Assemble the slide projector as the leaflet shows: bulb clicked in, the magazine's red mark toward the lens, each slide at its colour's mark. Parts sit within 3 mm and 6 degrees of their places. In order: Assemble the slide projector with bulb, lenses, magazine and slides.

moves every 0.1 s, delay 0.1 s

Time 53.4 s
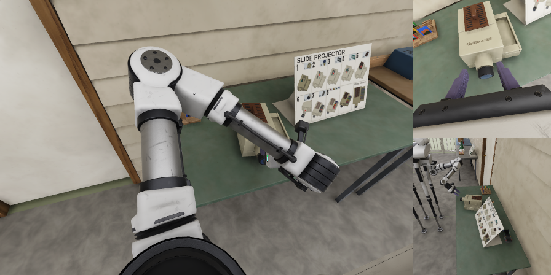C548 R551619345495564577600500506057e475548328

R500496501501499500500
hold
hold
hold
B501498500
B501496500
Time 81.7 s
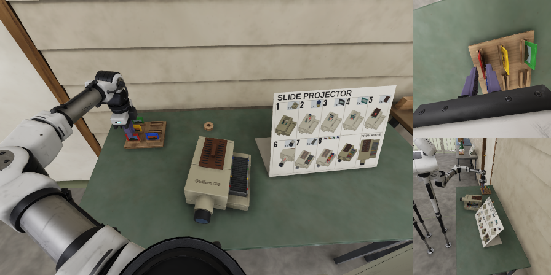C548 R424641379500600500495500600017e416574289

R500507500
hold
hold
R500500500500500500483
hold
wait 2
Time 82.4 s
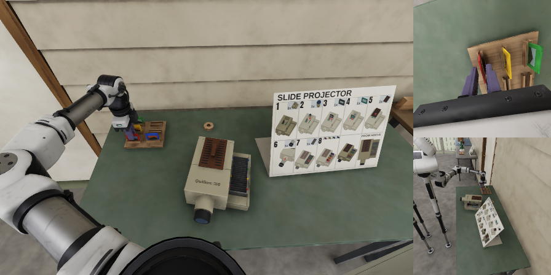C548 R424643379500600500495500600007e416575290

hold
hold
hold
hold
R500488500
R501474499e500484498
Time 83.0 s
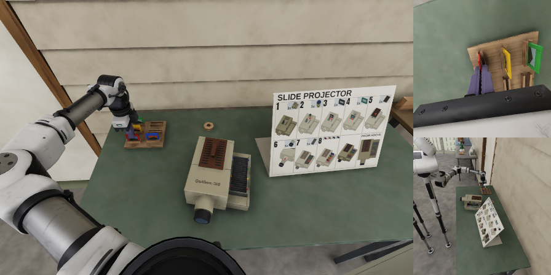C548 R424643379500600500495500600002e416575290

R508458495e499476494
R517450490500501500500e499472492
R530453483500503500500e497474486
R540461477500503500500e497476485
R547471472500503499500e497480485
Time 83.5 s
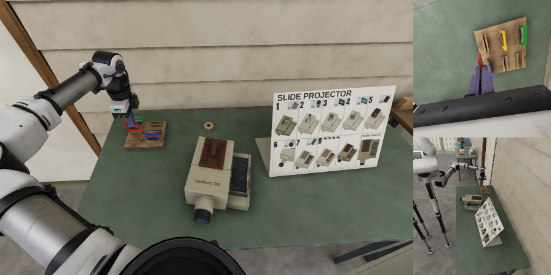C548 R436620372499600501498499600002e415562284

R551479470499503499500e498484487
R553486469499504499500e499488491
R554490468499504499500e501489495
R556493468500503499500e502490498
R556496468500503499500e504491502
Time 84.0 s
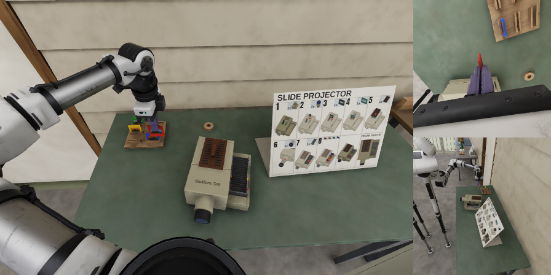C548 R463612356499600501504499600002e415554279

R556498468499504499500e506491507
R556500467499504499500e508492511
R556500467500504499500e510492515
R556500468500504499500e513491519
R556500468499503499500e515498526
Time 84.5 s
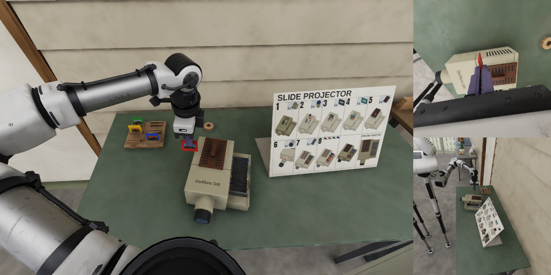C548 R489612340499600501510499599002e418550283

R556501467499503499500e517509533
R555501468500504499500
R552501469500504499500
R545500473
R536501479499502500500e525500528
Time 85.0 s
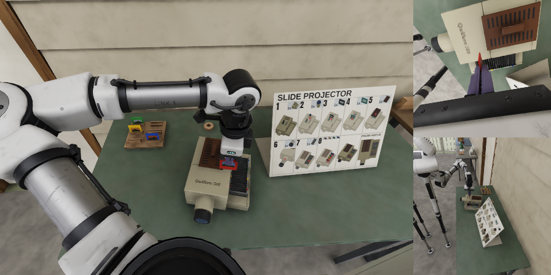C548 R519612323500600501517499599002e431549302

R523506487e516510522
R511513493e507515514
R502526498500500499500e500520508
R498535500e497519505
R497532500
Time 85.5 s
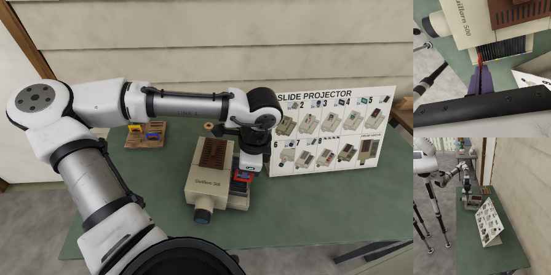C548 R525622319500600500518500598002e435557310

R497522501
R498511500
hold
R499500500
hold
hold
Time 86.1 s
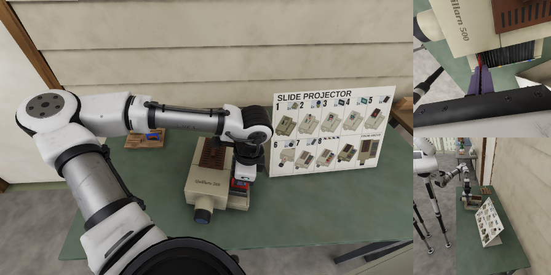C548 R524628319500600500518500598002e435559310

R501504501500500501500
R501508502
R500511502500500501500
R500513501
R500513500
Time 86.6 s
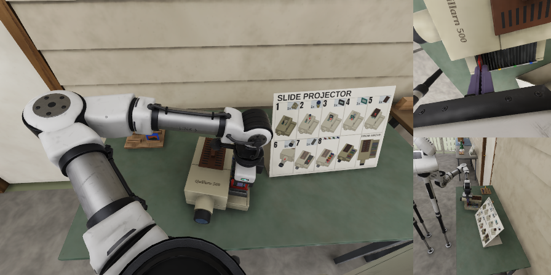C548 R524632320499600500518500598002e436561312

R500513500
R500512500e503503502
R500510500
hold
hold
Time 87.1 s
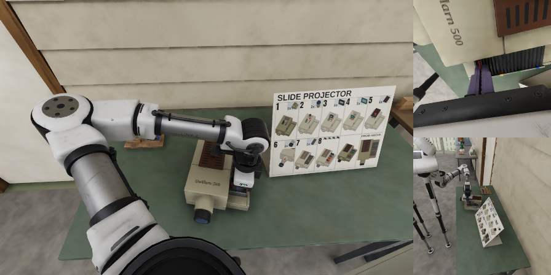C548 R524638320499600500518500598002e436563313

R500500500
hold
R500500500500500500510
R500500500500500500509
hold
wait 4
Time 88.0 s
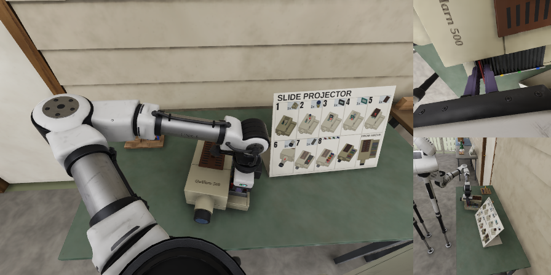C548 R524638320499600500518500598011e436563313

hold
hold
hold
R500489500
R497477502500500500506
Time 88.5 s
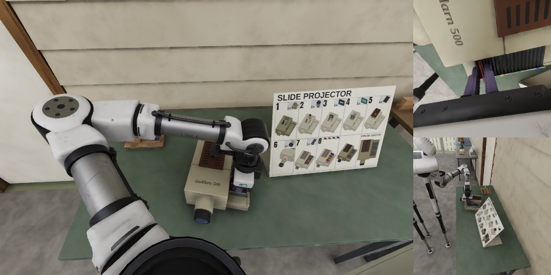C548 R524636320499600500518500598011e436563312

R483471508500499500500
R467472515
R453480522500498500500e466494460
R446489525500497500500e467498457
R442496526500496500500
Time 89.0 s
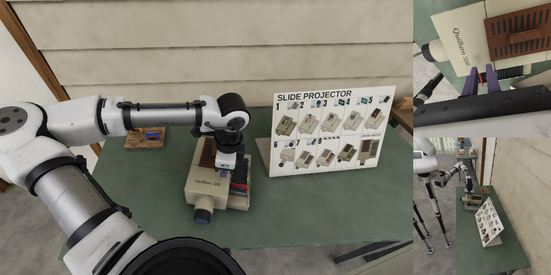C548 R506624328499600500515500599017e423559296

R442499527500496500500
R442500529500496501500
R443501531501496501500e487504474
R445501533501496501500e490503480
R446500535500497501500e494504488
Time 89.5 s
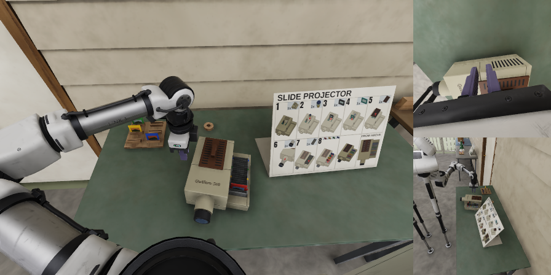C548 R476624344500600500508500600017e412563280

R448500537500497501500e498505497
R449501539500496500500e500505502
R451501542501496500500e503504509
R452501544501496501500e506506516
R454501545500496501500e509505521
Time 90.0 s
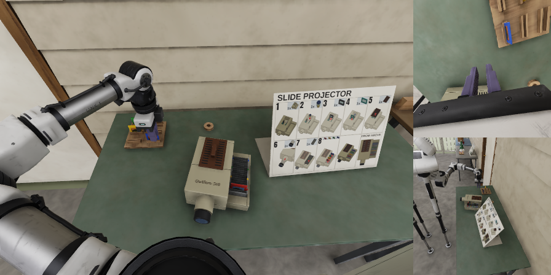C548 R449624364500600500501500600017e413566282

R456502546500496501500e512505525
R457505547501497501500e515507530
R459511546501497501500e518510533
R466520539e518514531
R475526529500498501500e516517524
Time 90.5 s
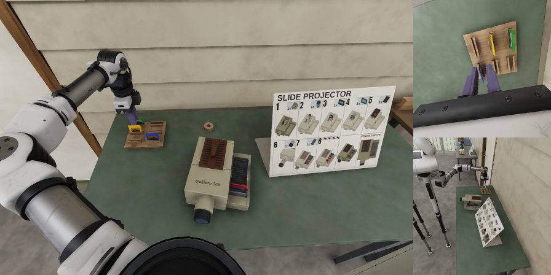C548 R427629387501600500496500600017e421571297

R486525517e511514516
R495520508
R501511503
hold
R501500501
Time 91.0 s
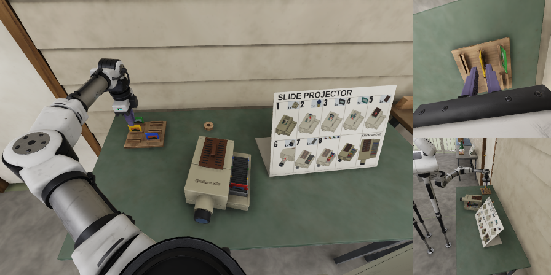C548 R423636391500600500494500600017e424575301

hold
R501502500
R501508500501501500500
R501515500
R501516500
R501513500
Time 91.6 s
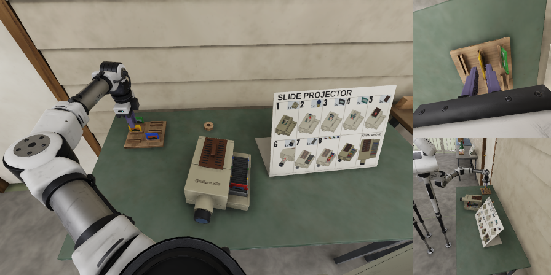C548 R424640391500600501495499600017e423578301

R501507500
hold
hold
R500500500500500500483
hold
hold
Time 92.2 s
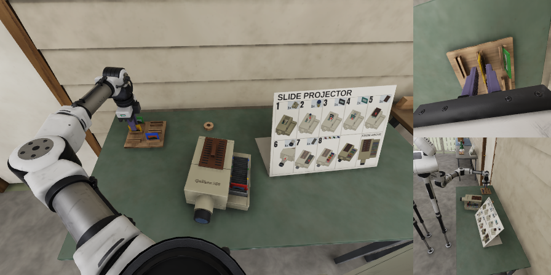C548 R424643391500600501495499600017e423579301

hold
hold
hold
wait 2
R500488500
R502475499500499500500e499485498
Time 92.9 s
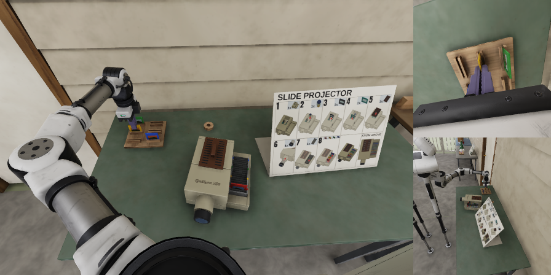C548 R424643391500600500495500600002e423578301

R512464493500494500500e496478494
R524460486500486500500e493476488
R533465481500477500500e492478485
R538472478500470499500e493480486
R540479476499466499500e494483486
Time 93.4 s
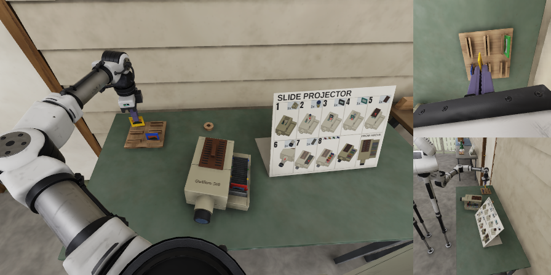C548 R433626386499600501476499597002e421569296

R540483476499464499500e496485489
R541486476500464499500e497486491
R542488476500464499500e498485491
R542489475500464498500e500484494
R542490475499464498500e502484496
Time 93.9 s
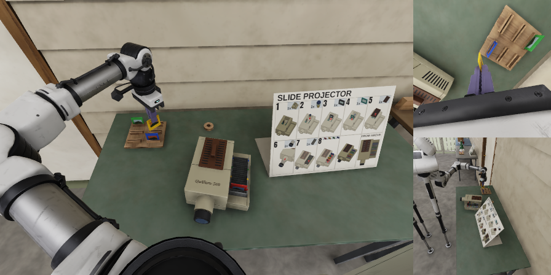C548 R454618374499600501423499564002e419560291

R542491475499464499500e504483498
R542492475500464499500e505483499
R542492475500464499500e506483500
R543493475500464499500e506491504
R543494475499464499500e506497508
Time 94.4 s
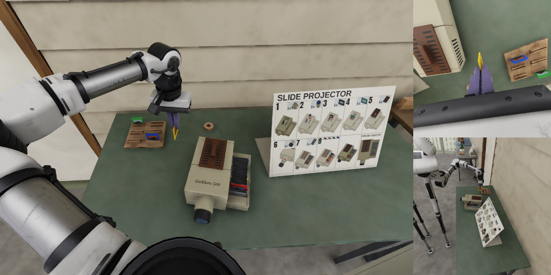C548 R478613359499600500400499497002e421550290

R543495475499464499500e506502511
R542495475500464499500e508502513
R542496475500464499500e511498514
R542497475500464499500e512501517
R542499475499464499500e515497518
